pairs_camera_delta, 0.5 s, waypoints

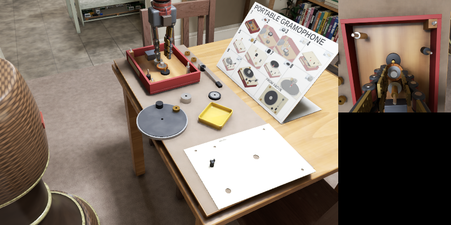R -25 -231 1083, 0 76 65, -91 26 -31, 26. Base. Camera 658, 0 -76 -65

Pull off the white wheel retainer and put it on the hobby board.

position x=-3 y=-8 z=+8 rotation rx=+0.8 ry=-0.5 rz=-0.3 | base forward=+0 left=+0 turn_left=+0.0
